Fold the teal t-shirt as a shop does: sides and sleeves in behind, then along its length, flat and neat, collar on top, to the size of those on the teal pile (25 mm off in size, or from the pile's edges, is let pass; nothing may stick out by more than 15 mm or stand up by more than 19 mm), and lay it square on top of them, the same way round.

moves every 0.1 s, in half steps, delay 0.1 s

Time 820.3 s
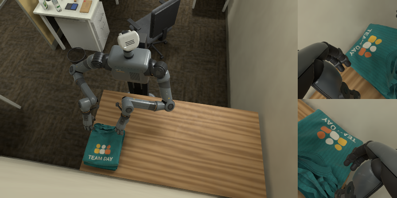C566 R387843347508600506490507401054t517512623i527582624m506582625r484582621e348808450 L447824334500600500544500590055t517489624i527418624m506418625r484418621e534820380

R504518499
R509530499502502501500
R511538500503504499500
R511540500
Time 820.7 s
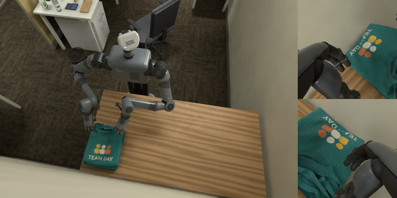C566 R388847347508599507489508401054t517512623i527582624m506582625r484582621e349809450 L447824334500600500544500590055t517489624i527418624m506418625r484418621e534820380

R511540500502502501500
R511532500500502500500
R506522500500502500500
R504512501
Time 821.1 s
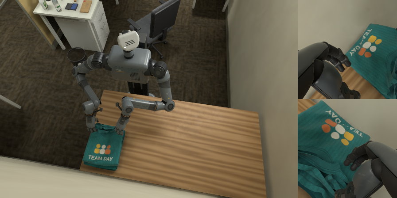C566 R390855347508599507488508401054t517512623i527582624m506582625r484582621e352812450 L447824334500600500544500590055t517489624i527418624m506418625r484418621e534820380

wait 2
R500500500
hold
R500504500
R502506501
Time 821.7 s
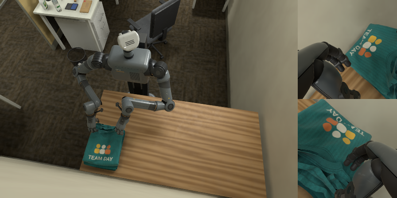C566 R390857347508599508487509401054t517512623i527582624m506582625r484582621e352813450 L447824334500600500544500590055t517489624i527418624m506418625r484418621e534820380

R502508501
R503510499
R503512499
R502510501
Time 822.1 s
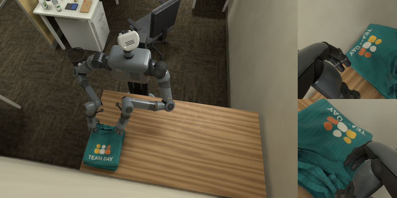C566 R391858347508599508487509401054t517512623i527582624m506582625r484582621e353814450 L447824334500600500544500590055t517489624i527418624m506418625r484418621e534820380

R502510501
R502512501
R502512501
R502510501
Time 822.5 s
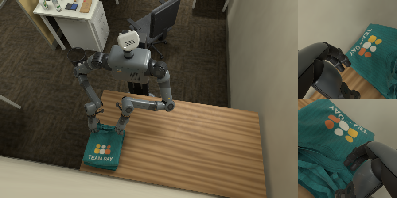C566 R391861347508599508487509401054t517512623i527582624m506582625r484582621e354814450 L447824334500600500544500590055t517489624i527418624m506418625r484418621e534820380

R504510501
R504512501
R502512501
R502510501
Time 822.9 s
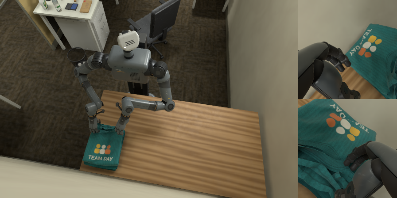C566 R392863347508599508487509401054t517512623i527582624m506582625r484582621e354815450 L447824334500600500544500590055t517489624i527418624m506418625r484418621e534820380

R501510503500502500500
R501510503
R501510503
R502508505
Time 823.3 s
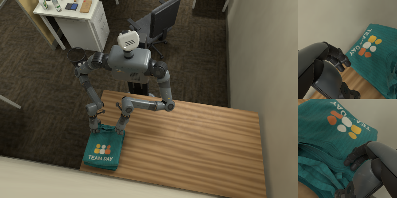C566 R392866347508599508486509401054t517512623i527582624m506582625r484582621e355816451 L447824334500600500544500590055t517489624i527418624m506418625r484418621e534820380

R503508510
R502506511
R502504511
R500504511
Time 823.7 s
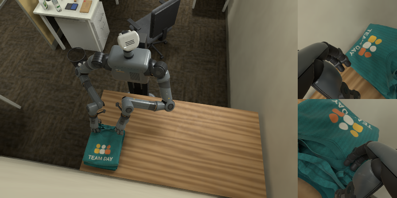C566 R392867349508599508486509401054t517512623i527582624m506582625r484582621e356816453 L447824334500600500544500590055t517489624i527418624m506418625r484418621e534820380

R500504511
R502504511
R502504511
R502504511
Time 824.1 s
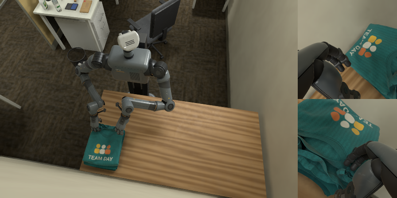C566 R393868351508599507486509401054t517512623i527582624m506582625r484582621e356816455 L447824334500600500544500590055t517489624i527418624m506418625r484418621e534820380

R501504509
R503504510
R502504511
R502504511
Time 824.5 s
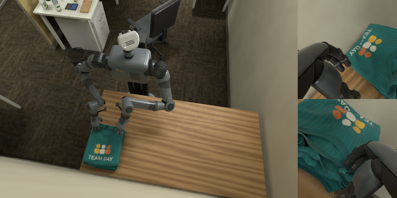C566 R393869354508599507486509401054t517512623i527582624m506582625r484583621e356816457 L447824334500600500544500590055t517489624i527418624m506418625r484418621e534820380

R500504511
R502504511
R502504511
R502504511r500499500
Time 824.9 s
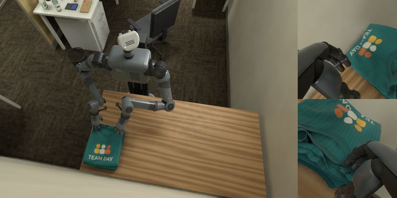C566 R394870356508599507486508401054t517512623i527582624m506582625r484583621e356815459 L447824334500600500544500590055t517489624i527418624m506418625r484418621e534820380

R502502513
R502502513
R502502511
R502502511498500499500
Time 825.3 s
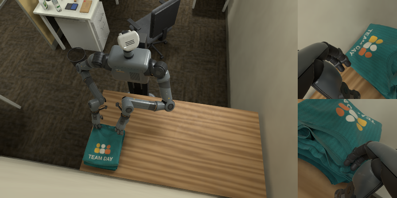C566 R394870359508599507486509401054t517512623i527582624m506582625r484583621e357815462 L447824334500600500544500590055t517489624i527418624m506418625r484418621e534820380

R502504511r500499501
R502504511
R502502511
R502500511499500502500
